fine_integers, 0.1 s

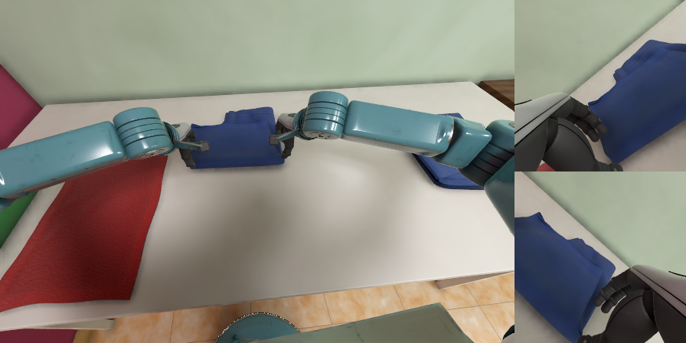R 558 -153 883, 8 7 -99, 100 -2 8, 44, tips 16 17 124, 21 76 125, 4 77 125. L 567 95 881, 8 -7 -99, -100 1 -8, 44, tips 15 -18 124, 21 -76 126, 4 -76 125. Base. Head -10 52. Camera 169 -13 1288, 61 -11 -79, -17 -99 0
55840,-15302,88269,22316,21947,1645,4408,1556,1712,12446,2105,7588,12547,439,7652,12521,56661,9465,88146,-21983,22274,-1619,4381,1535,-1753,12445,2125,-7630,12557,415,-7639,12546,0,0,0,-1734,9062

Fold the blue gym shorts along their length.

56124,-13948,87471,22382,21472,1755,4244,1547,1778,12444,2109,7591,12547,339,7652,12521,57485,8721,87349,-21428,22508,-1863,4311,1525,-1781,12442,2129,-7624,12554,415,-7560,12546,13,-8,2,-1728,9063
